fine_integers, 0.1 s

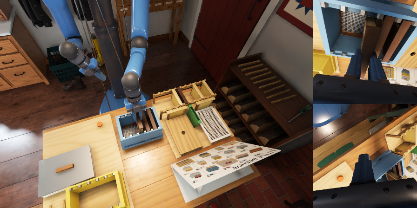R 331 -111 245, 13 48 -87, 22 84 50, 0. L 617 0 199, 27 -1 -96, 4 100 0, 19. Base. Camera 1011 -79 921, -51 23 -83, 36 93 4
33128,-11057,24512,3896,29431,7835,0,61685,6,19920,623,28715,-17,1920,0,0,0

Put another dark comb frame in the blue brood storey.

33117,-11039,24514,3894,29433,7830,20,61681,8,15980,610,28527,-81,20,2,6,0
